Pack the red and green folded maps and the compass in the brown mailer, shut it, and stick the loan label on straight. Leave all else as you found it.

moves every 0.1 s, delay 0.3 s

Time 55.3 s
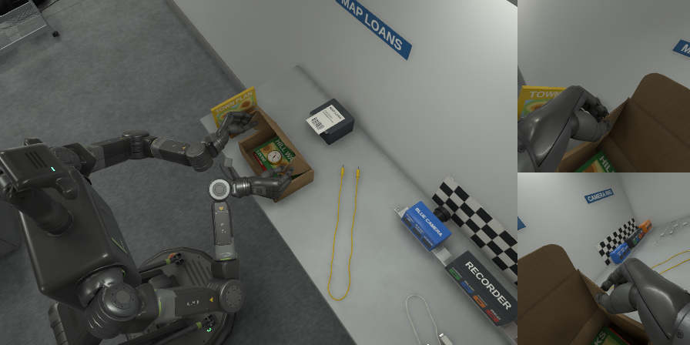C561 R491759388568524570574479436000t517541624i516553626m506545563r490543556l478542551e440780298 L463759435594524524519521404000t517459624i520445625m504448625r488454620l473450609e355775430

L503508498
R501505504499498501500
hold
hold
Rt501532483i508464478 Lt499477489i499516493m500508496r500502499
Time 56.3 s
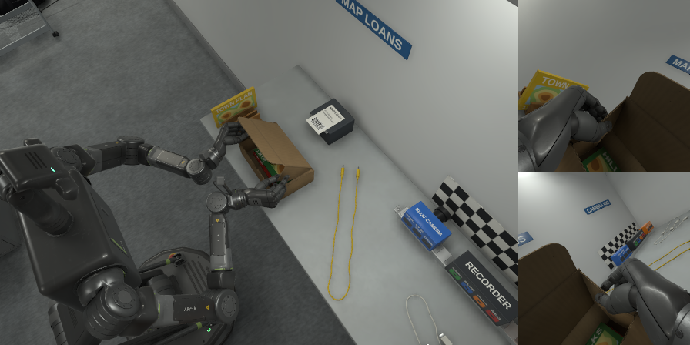C561 R488765387569512571572476435000t516541624i516553626m506545563r490543556l478542551e437784294 L461765433596513524520525405000t517460624i520443625m504447626r488454620l473450609e350778429

Lt499505500i500497499m501493499r500492500l500494500
Lt499505500i501496499m500493499r500491501l500489500
Lr500490501l499491500
Lt499502500i501498499m500498500r500493501
L499499500t499503500i501498500m500498500r500495501l500497500
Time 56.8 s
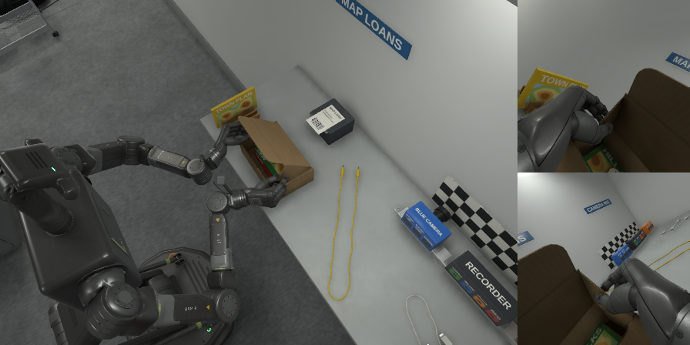C561 R488765387569512572572476435000t516540624i516553626m506545563r490543556l478542551e437783294 L462766433596514523519525405011t516465624i520437625m504441625r488446620l473442609e350778429

L494498499m500499500l500498500
L486497498t500503500i500498500m500498500r500497500l500497500
L477495496i500499500
L470492495501500501500t500503500m500497500r500497500l500497500e478497509
L470484492505503503500i500502500m500498500e478492514
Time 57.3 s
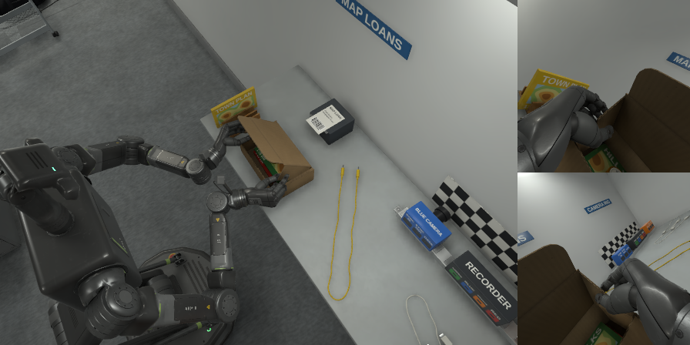C561 R488765387569512572572476435000t516540624i516553626m506545563r490543556l478542551e437783294 L459765433596515523519525405018t515469624i522434625m504437625r488438622l473435609e348778429

L474476490508505506500t500503500i500501500m500497500r500497500l500497500e482487517
L479469487511507508500e487484519
L483464485513508509500t500503500i500498500m500498500r500497500l500497500e492480520
L489463484514509509500e498478519
L496463485514509509500t500503500i500497500m500498500r500497500l500498500e505477518
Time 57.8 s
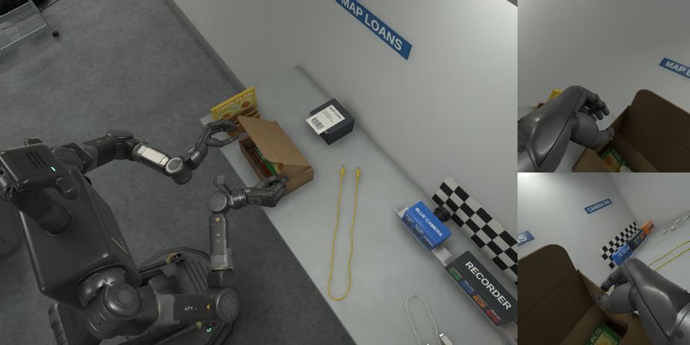C561 R488765387569512572572476435000t516540624i516553626m506545563r490543556l478542551e437783294 L446756428596520519511535407024t515473624i521434625m504434625r488433621l473431609e339774436

L505463485514510510500m500498500
Rt501533482i508464477 L513463486514510510500t500503500i500497500m500497500r500497500l500498500
L523462487514509510500l500498500
L529463487513509510500t500503500i500498500m500497500r500498500l500497500e535472509
L533467486513509510500e536469507
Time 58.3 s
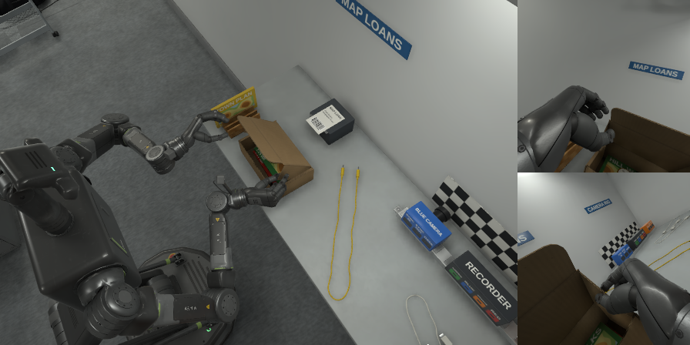C561 R488765387569512572572476435000t516540624i516553626m506545563r490543556l478542551e437783294 L445738420593534509488556418030t515476624i521430625m504431625r488430621l473428609e343762444

L534473485514510510500t500502500i500498500m500497500r500498500l500497500
L534481483514510510500
L533489482514509510500t500503500i500497500m500498500r500497500l500497500
L532497481513509510500
L531504480513509509500t500503500i500497500m500498500r500497500l500497500e524482495
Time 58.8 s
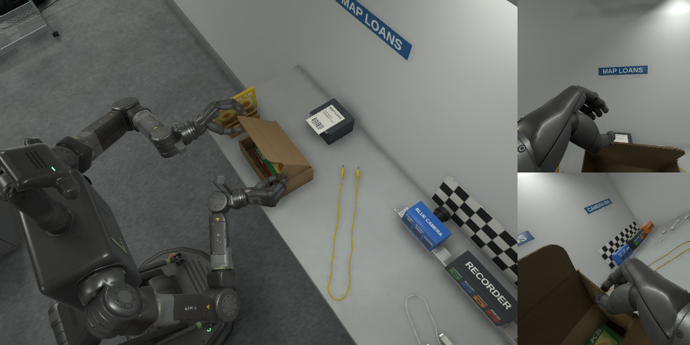C561 R488765387569512572572476435000t516540624i517552625m506545563r490543556l478542551e437783294 L462724413586550504463569438037t515479624i521427625m504427625r488427622l473424609e360748447

L527508479512509509500m500498500
L522510480511508508500l500499500
L509512484507505505500
Rt500534482 L497515487504503502500
L488517490
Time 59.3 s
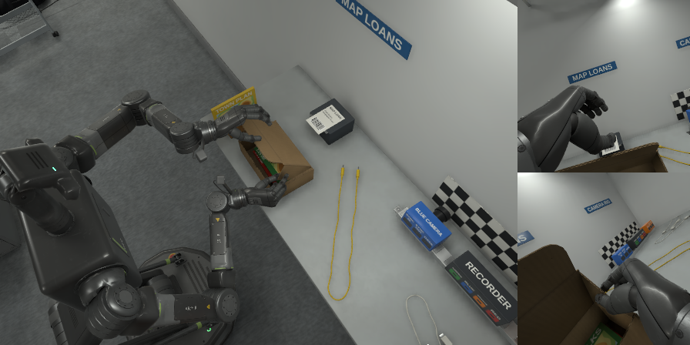C561 R488765387569512572572476435000t516540624i517552625m506545563r490543556l478542551e437784294 L477726403577564504443572461043t514482624i522424625m504424625r488423622l473421609e373740445

L486518491t501501501
L488521493e492511500
L491524494t501504501
L494526497t500505501
L498527498500500501500t500507500
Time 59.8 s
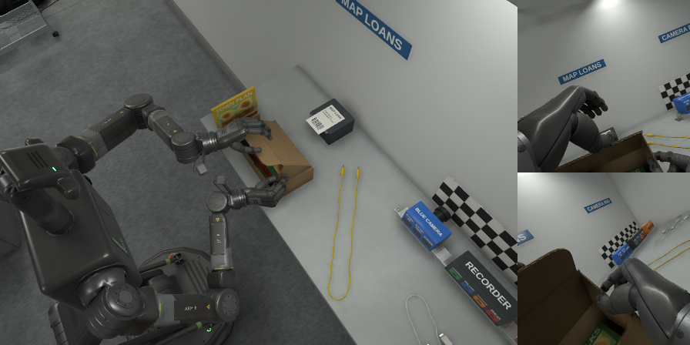C561 R488766388568513572572476435000t515539624i517552625m506545563r490543556l478542551e437784294 L473735398576565505440572465039t515479624i522424625m504424625r488423622l473421609e371744444

L502527501
L505526503t498509500
L505518503t498510501
L502509501
Lt497510501
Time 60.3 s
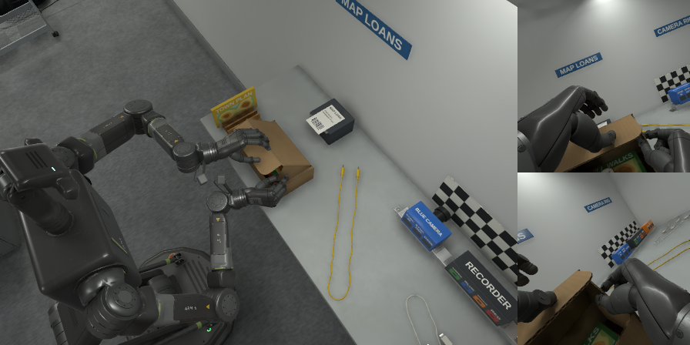C561 R488766388568514572572476436000t515539624i517552625m506545563r490543556l478542551e437783294 L473747398575565505440572465039t517478624i522424625m504424625r488423622l473421609e368751443

Lt497509501
L500501500
Lt497507500
hold
hold
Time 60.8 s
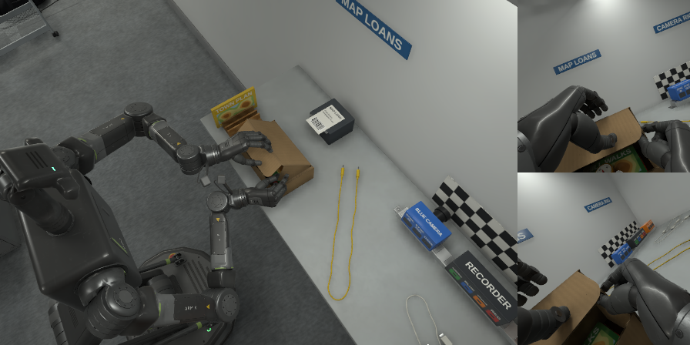C561 R488766388568514572572476436000t515539624i517552625m506545563r490543556l478542551e437783294 L473749398575566505440572465045t515484625i522424625m504424625r488423622l473421609e367752442

Rt500528486i506471484 Lt498503500
Rt499511496i502488495
Rt500499500i500501500 Lt498501500
Rt500499500
Rt500499500i500502500 Lt498500500
Rt500499500i500502500
Rt500496500i499505500m500500501r500499501l500500501 Lt499499500
Rt500495500i499507500m500498504r500498504l500498504
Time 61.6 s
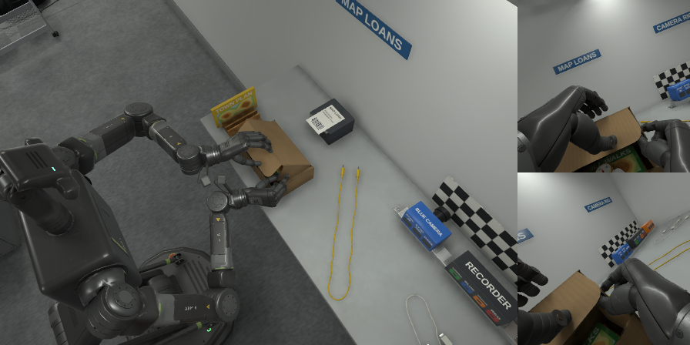C561 R488766388568514572573476436000t515537625i516554626m506545563r490543556l478542551e437783294 L473749398575566504440572465046t515486625i522424625m504424625r488423622l473421609e367752442

Rt500497500m500497505r500499503l501497504 Lt499499500
Rm500499507r500498506l501499503 Lt499499500
Rt500499500m500500504r500499504l501498503 Lt499498500
R496498495m500500503r500500504l501498503
R491497490i500501500m500500502r500501503l501499503
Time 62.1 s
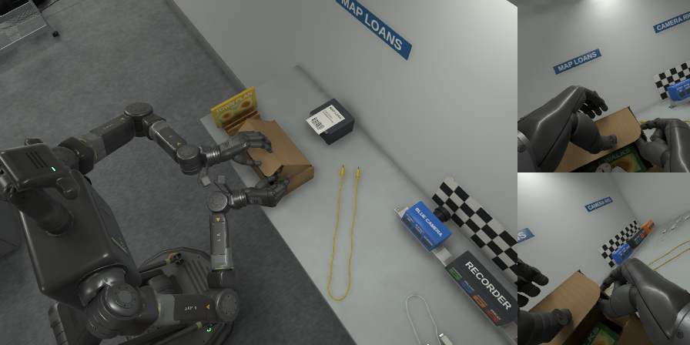C561 R488766388568514572573476436004t515532625i516561625m507542568r490541560l478540555e437783294 L473749398575566504440572465045t515484625i522424625m504424625r488423622l473421609e367752442

R486496483499500500500t500498500m500500502r500500502e499503485
R483495477499500501500i500501500m500500502r500500502e499503480 Le501497501
R488495477497497503500t500498500i500502500m500501502r500499501l500500501 Lt498500500
R495494481495495506500r500499501
R505493485492492508500
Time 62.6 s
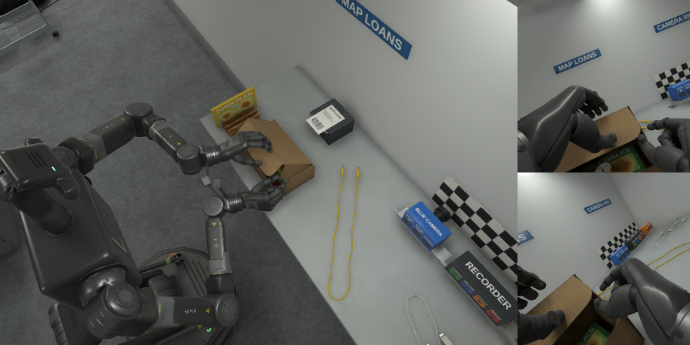C561 R484765382568515572573475436007t515530625i516563626m507543572r490541565l479539558e437785288 L473749398575566504440572465043t515482625i522424625m504424625r488423622l473421609e367752442

R511493489490490510500t500499500i500501500l500501501
R514493492489490511500t500498500i500502500
R514495494489490511500e520482485
R514497498489490511500t500498500i499502500e521480488
R515499502489490511500 Lt498501499
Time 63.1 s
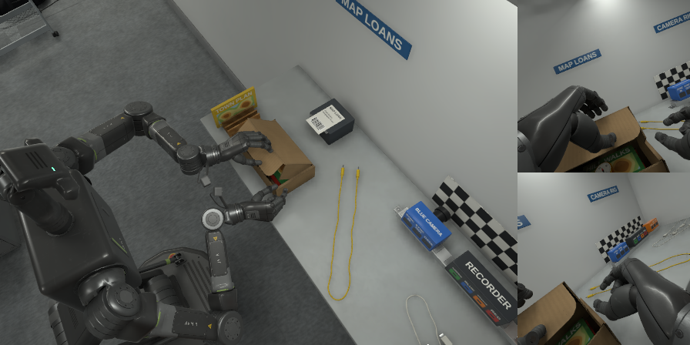C561 R486763375553536577585479451010t515529625i516565626m507544574r490540566l479539560e442780277 L473749398575566505440572465043t515482625i522424625m504424625r488423622l473421609e367751443

R516501507489490511500t500498500i499502500
R516503510489490511500i500501500 Lt499502499
R516505514489490512500t500498500i500502500 Lt499502500
R516506516489490511500t500499500i500501500
R514507517490491510500t500498500i500502500e514482515
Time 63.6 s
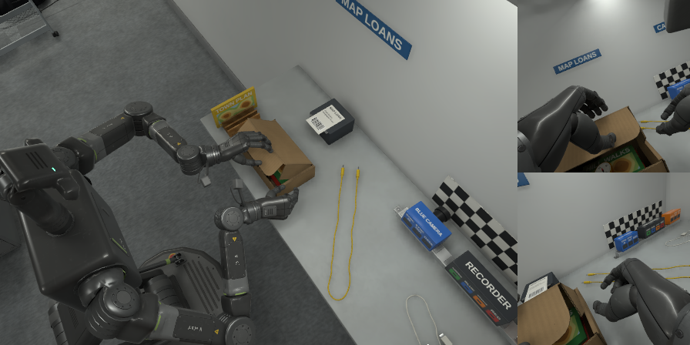C561 R493764377531559575595488471014t515526625i515567626m507544574r490540566l479539560e452771276 L474749398575566505440572465043t515482624i522424625m504424625r488423622l473421609e367751443

R510509515492493508500e511486514
R504511512495496505500 Lt498501501
R499513509
R496512506 Lt498502501
R497511503500500500500
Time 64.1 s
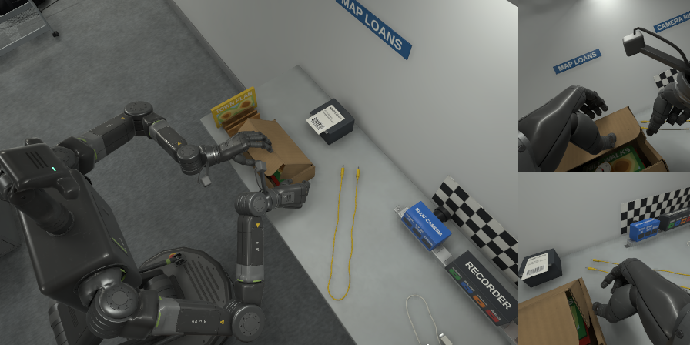C561 R499770384510574567599499485017t515524625i515569626m507544574r490540566l479539560e458764283 L474749398575566505440572465043t515482624i522424625m504424625r488423622l473421609e367751443

R498507501
Lt499502500
Rt498498500
R500504502499500500500t497498500 Lt500503500
hold
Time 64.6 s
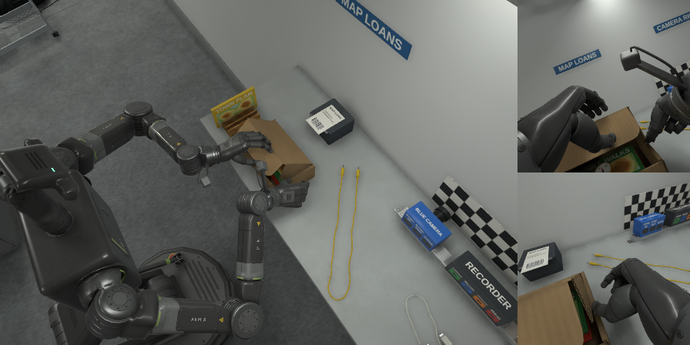C561 R497773386510574567599500486016t517525624i515569626m507544574r490540566l479539560e457765284 L473749398575566505440572465043t514482625i522424625m504424625r488423622l473421609e367751443

Rt496497500
R499505501 L499502500500499499500
L496507500500498499500
R498505500t496497501 L495512500500497500500t499503500
R498505500t495497501 L496513502
R497505500 L500513503500498500500
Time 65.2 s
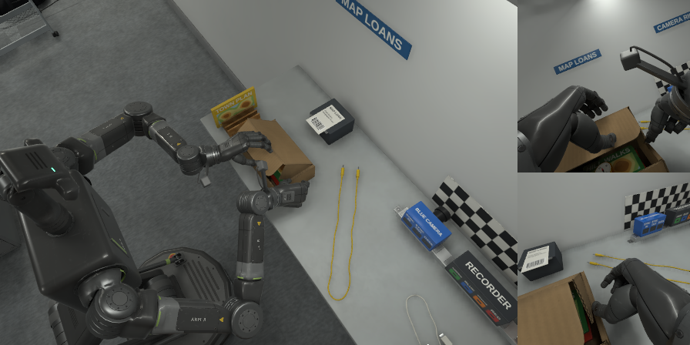C561 R498773386509574567599500486017t517525624i515569626m507544574r490540566l479539560e457765284 L473750398576565505440572464043t515482624i522424625m504424625r488423622l473421609e367753442

R497505500t494496501 L504512505
Rt493495501 L507512505t497501500
Rt493494501 L509512506t497500500
Rt492493501 L509512507t498495500i499501500m500501500l500504500e500501499
Rt492492500 L508513507t500487498i499505499m500503499r500501500l500506500
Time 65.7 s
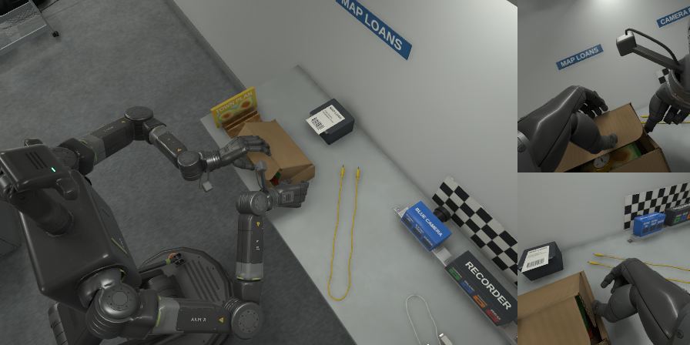C561 R497773386509574567599500486014t518527624i515569626m507544574r490540566l479539560e456766284 L473756399575565508441572462046t516485624i522424625m504424625r488423622l473421609e366756441

Rt491492500 L505513505t500481497i499509499m500505499r500502500
Rt491491500 L501514502t500483497i500508499
R498505500t490491500 L498514500t499491499i500505500l500501500
L497515499t499500500i500501500m500502500
Rt490490501 L497513499
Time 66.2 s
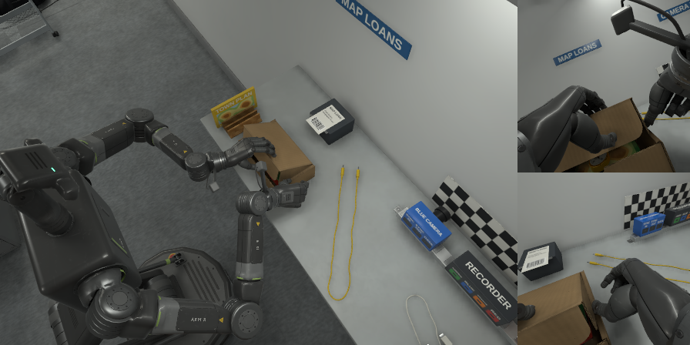C561 R497773386510574567599500486015t517526624i515569626m507544574r490540566l479539560e456766284 L476762401575565508441572463035t516477624i521427625m504426625r488424622l473426609e365758440

R498505500t491490501 Lt499502500
L500502501i500499500m500500501
Rt491489500 Lt499501500
hold
Rt491489500 L500500501
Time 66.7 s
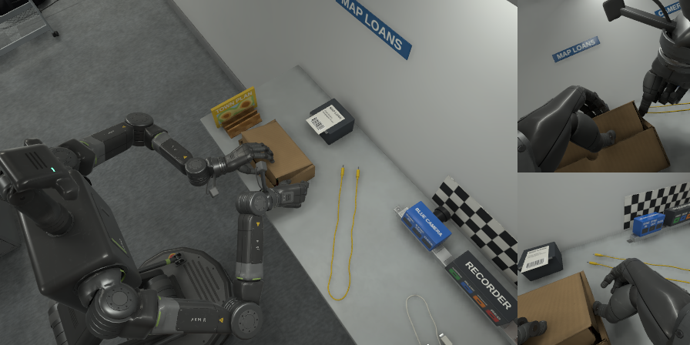C561 R497773386510574567599500486016t515526624i515569626m507544574r490540566l479539560e456766283 L474767400575565508441572463035t516478624i521429625m504427625r488425622l473427609e364761439

L495501498t499500500
Rt491489501 L490502494501499500500t500501500m500499500r500499500l500499500e498502500
L490506492503496502500i500499500r500498500l500498500
L493510490505494503500t501500500r500501500l500499500
Rt492491500 L496517490506494503500t500501500m500501499r500500499l500499500
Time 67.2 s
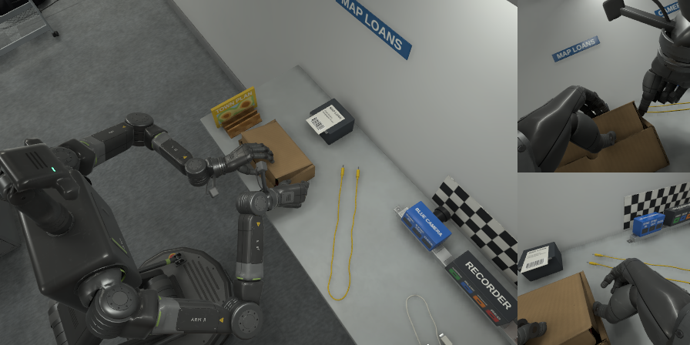C561 R497773386510574567599500486017t515524624i515569626m507544574r490540566l479539560e456766283 L473768399575565508441572463038t516479624i521427625m504425626r488424622l473427609e363762439

L498520493505495503500t500504500i500498500m500499499r500497500l500497500
L498520495502497502500t500507500i500493500m500495499r500493500l500493500
Rt492492500 L498519498t499507500i500491500m500495499r500494500l500493500e499506495
L498516499i500492501m500496500r500498500l500494500
L499514500i500498500
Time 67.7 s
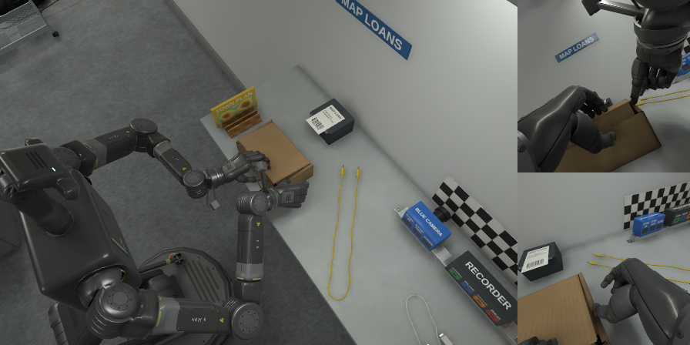C561 R497773386510574567599500486019t515522625i515569626m507544574r490540566l479539560e457766283 L471775396571568520441572463044t516482624i521425625m504421625r488421621l473424609e366767433

Rt492493500 L500510500
Li500503500m500502501r500502500
Rt492493499 Lm500504501r500503500
Rt492493499 Lm500505501r500504500
Lm500506500r500505500
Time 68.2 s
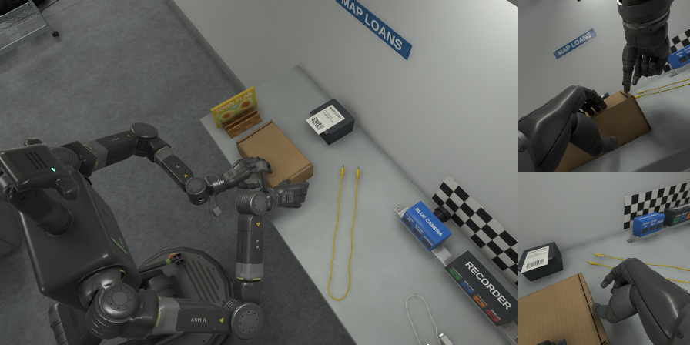C561 R497773386510574567599500486019t515523625i515569626m507544574r490540566l479539560e456766284 L470781395571567521442573463057t515488624i521417625m504414625r488415621l473416609e365768432

R499502500t492493500 L499497503m500507500
R500495501 L496483509500502502500m500507500
R501488502499499499500 L492471516500504503500t500501501i500499500m500506500r500503500l499498500e492478523
R501483503498499497500t496496500 L489467521501508505500m500499500r500499500
R501482504498498495500t503503501 L486472523502511506500t500503500i500497500m500495500r500496500l500497500
R502485505498497494500t507506501 L485477525503514507500t500502500r500496500
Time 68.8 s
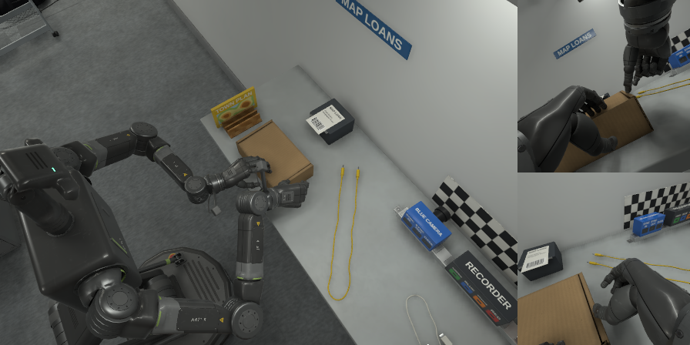C561 R497772386509574566599500486022t510519624i515569626m507544574r490540566l479539560e457765284 L469777398570568520440572464053t515488624i521419625m504420625r488420622l473416609e363764437

R503488506497497493500t507506500 L485481526503515508500t500503500i500497500m500496500r500495500l500498500
R504490507496496491500 L487483526503515509500r500497500
R504492508495495490500e505491503 L488486523503514508500t500502500i500497500m500497500r500497500l500498500e475459521
R504494508495495489500e505491502 L489487520503513507500i500498500
R504494508495495489500 L490488517503512507500t500502500i500498500m500498500r500498500l500499500
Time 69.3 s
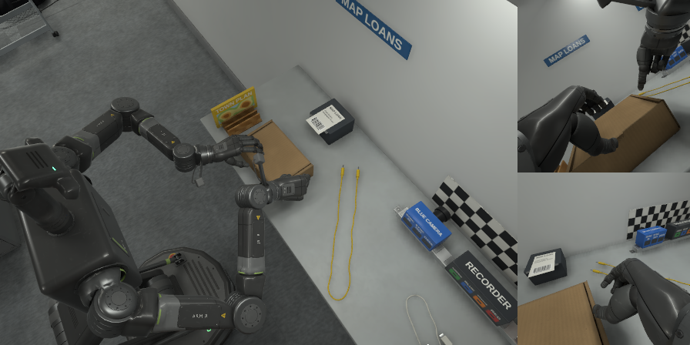C561 R499765389514576564599490491019t514522625i515569626m507544574r490540566l479539560e459761287 L462766409564576508426564482061t515491624i521415625m504416625r488415622l473412609e349745452

R503495508495494489500 L491490515502511507500
R504495509496494489500 L493491513502510506500t500502500i500498500m500498500r500498500l500499500
R504496509496495489500 L494493511502509505500i500499500
R503496510495495490500 L495493508502509504500t500502500i500498500m500498500r500498500l500498499
R503497510495495490500 L495494508502508504500i500499500
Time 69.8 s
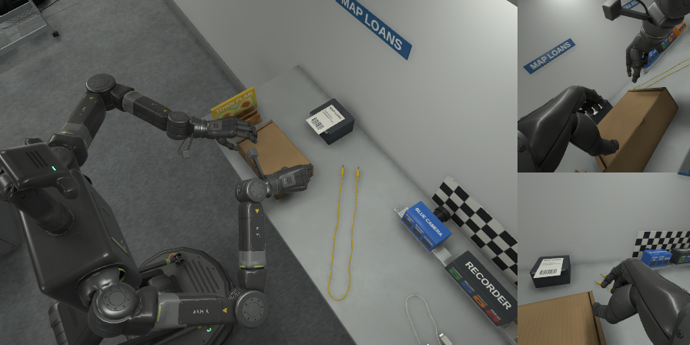C561 R501762393523578559595470502018t515523624i515569626m507544574r490540566l479539560e461757289 L456760419554584498416554502066t515494625i521413625m504413625r488412622l472410609e339728458

R502498511496495490500 L496494507501507504500i500499500m500499500
R501499512496495491500 L497495506501505504500
R501500513496496491500 L498496504501504503500t500501500i500499500m500499500r500499500
R502500513497496491500 L498497502501504502500
R501502514497496491500 L498497502501504502500l499496499
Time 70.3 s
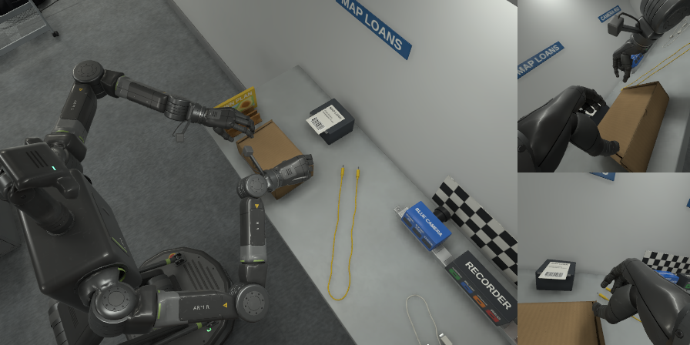C561 R503761399532577555588454514018t515523624i515569626m507544574r490540566l479539560e462756292 L454758424548588493414548516070t515495625i521411625m504411625r488410622l473412609e337715459

R500502514496496492500 L498497502501504502500
R500502515496496492500 L498497502501503502500t500501500i500499500m500499500r500499500l499496499
R501502515497496492500 L498497502501503502500
R500502515497496492500e500496510 L498496502501504503500t500501500
R500503514497496492500 L498496503501504503500e501493500
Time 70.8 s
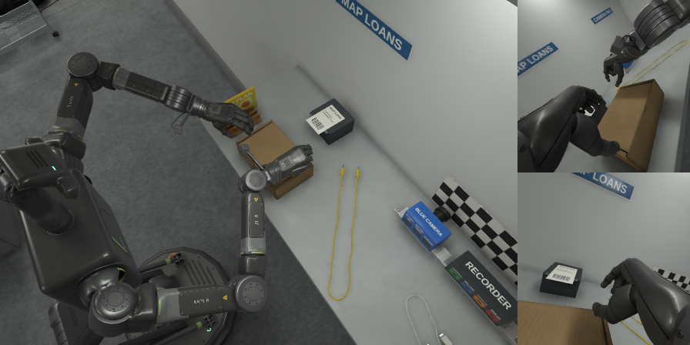C561 R504763407540575553578442523018t515523624i515569626m507544574r490540566l479539560e461755298 L452757426544590492413544523071t515496625i521410625m504410625r488409622l473408608e338707458

R501502514497496492500 L497496504501505503500t500502500i500499500m500499500r500499500l500499500
R501503514496496492500 L496495505502507503500
R500502512497496493500 L496495506502509504500t500502500i500498500m500498500r500498500l500498499
R499500506 L496494507502509505500l500498499
L495493508502511506500t500502500i500497500m500497500r500497500l500497499
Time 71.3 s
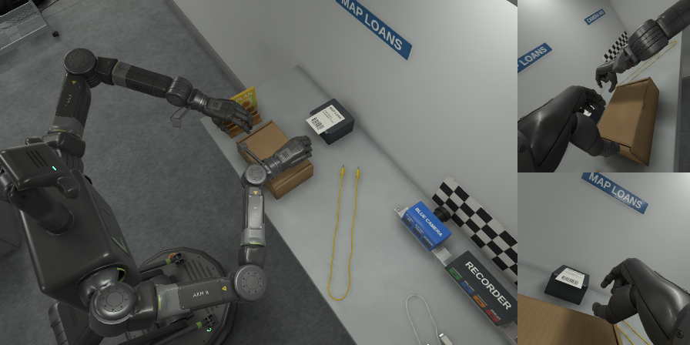C561 R505764415547572552567433532018t515523624i515569626m507544574r490540566l479539560e460753304 L451755428538592490413540530074t515498625i521409626m504409625r487408622l472407608e337707458

L495491509503513507500i500498500r500498500
L494491511504515508500t500503500i500497500m500497500r500497500l499496498e514497498
L494490513504515509500e516495497
L494491511503513507500e516496497
L496495505e508500499
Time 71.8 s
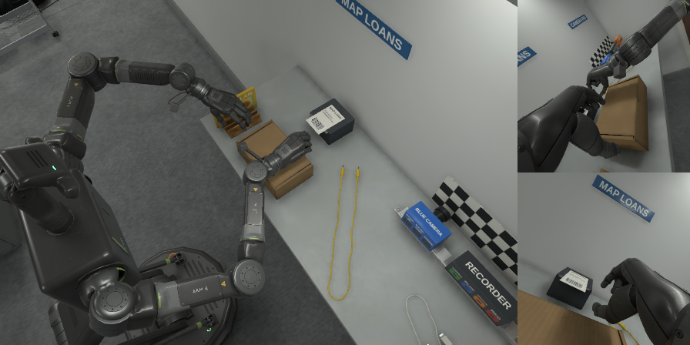C561 R505765418549570552563431535018t515523624i515569626m507544574r490540566l479539560e460754305 L448752433526596487417529548080t515500625i521406626m504406625r487405622l473405607e341709458

hold
hold
hold
hold
hold
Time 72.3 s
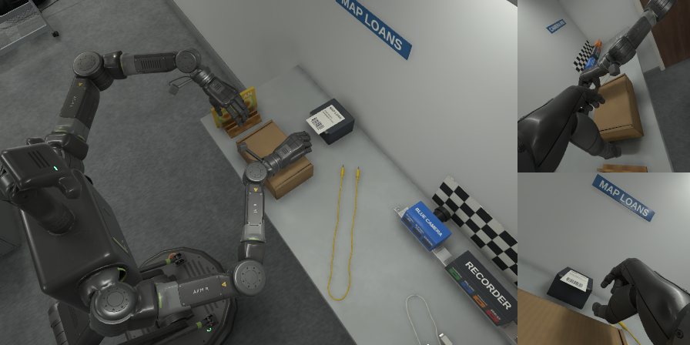C561 R505765418549570552563431536018t515523624i515569626m507544574r490540566l479539560e460754305 L446750437517598487423521561083t515502625i521404626m504404625r487404622l473407608e344709457

R500500498
R501500498 L500500499
hold
hold
hold
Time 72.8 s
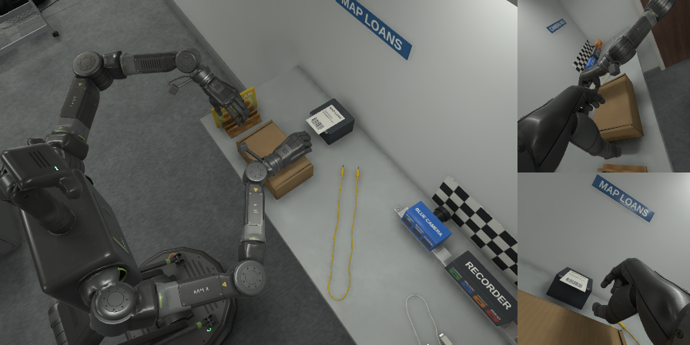C561 R505765418549570552563431535018t515523624i515569626m507544574r490540566l479539560e460754305 L446750437517598487423521560083t515502625i521404626m504404625r487404622l473407608e344709457

B503501501
B513505506
B526510513
B533513517
B532512516
B522508511
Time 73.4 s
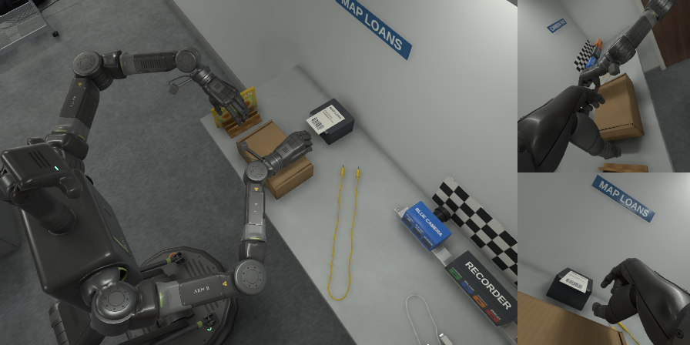C561 R506764422548570553562430536018t515523624i515569626m507544574r490540566l479539560e464754312 L446749440517598488422521560083t515502625i521404626m504404625r487403622l473407608e345709462

hold
hold
R496494492
hold
hold
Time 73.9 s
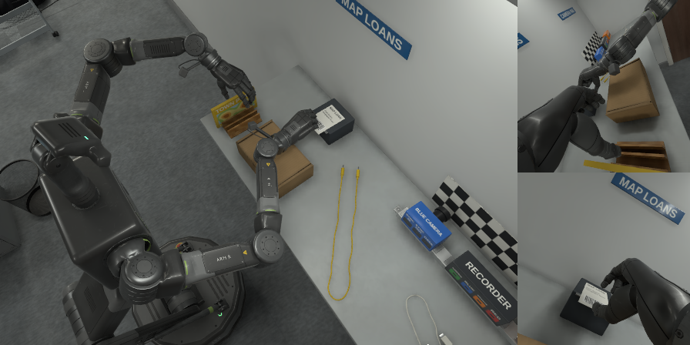C561 R510766440546571554561431539018t515523624i515569626m507544574r490540566l479539560e471754322 L450751455517598487420521556083t515502625i521404626m504404625r487403622l473407608e346708470

hold
hold
hold
hold
hold
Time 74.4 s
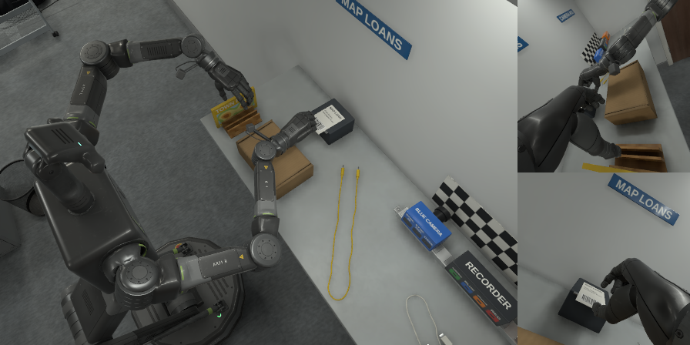C561 R510766439546571554561431539018t515523624i515569626m507544574r490540566l479539560e471754323 L450751454517598488420521556083t515502625i521404626m504404625r487403622l473407608e347709469

R504509501
R509519504
R511522505500501500500
R511518505
R510514505
